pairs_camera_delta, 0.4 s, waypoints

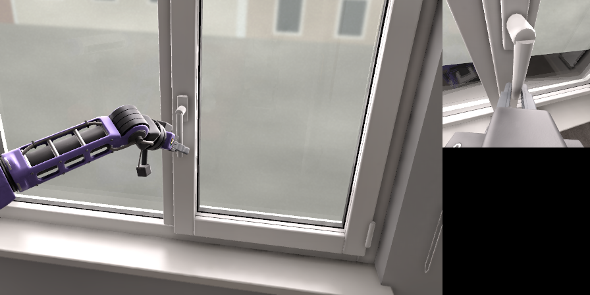R -106 4 1036, 34 20 92, 90 21 -38, 17. Camera 1748, 4 -91 -41

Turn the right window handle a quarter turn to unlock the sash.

position x=+28 y=-2 z=-6 rotation rx=-1.5 ry=+4.9 rz=-10.4 grip=-17
